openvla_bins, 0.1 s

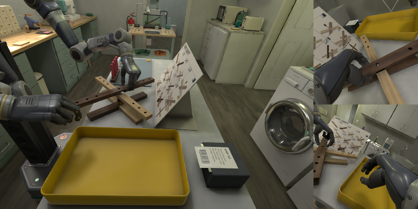R -257 40 469, 32 51 80, 91 -40 -11, 12, tips 15 33 124, 24 60 126, 6 60 125, -10 40 66, -21 39 60. L -148 -86 744, -26 88 39, -69 -46 57, 28, tips 16 -26 124, 23 -68 125, 7 -68 125, -10 -42 56, -22 -41 51. Base. Camera 1276, 6 -81 -58

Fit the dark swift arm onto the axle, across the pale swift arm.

128 128 128 128 128 128 33 128 128 128 128 128 128 128 128 128 128 128 128 128 128 128 128 131 130 128 128 128 35 128 128 128 128 128 128 128 128 128 128 128 128 128 128 128 128 128 128
